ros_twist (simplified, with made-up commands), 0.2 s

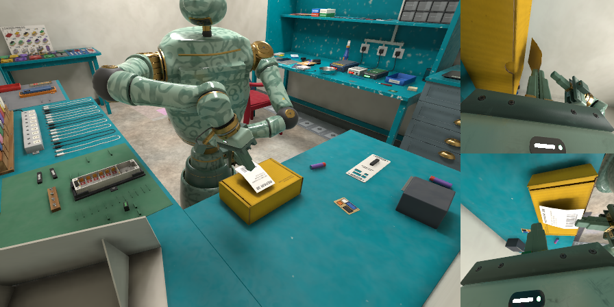R 603 -77 183, 15 43 -89, -95 -20 -25, 0. L 497 -35 110, 100 2 1, -1 0 100, 0. Base. Camera 1101 -357 578, -77 35 -53, 41 91 -1

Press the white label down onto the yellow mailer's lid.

right_twist: {linear: {x: 0.000, y: -0.002, z: 0.000}, angular: {x: 0.02, y: 0.00, z: 0.01}}
right_gripper: {position: 0.000}
left_twist: {linear: {x: 0.001, y: -0.001, z: -0.002}, angular: {x: 0.00, y: 0.00, z: 0.00}}
left_gripper: {position: 0.000}
cmd_vel: {linear: {x: 0.000, y: 0.000}, angular: {z: 0.00}}
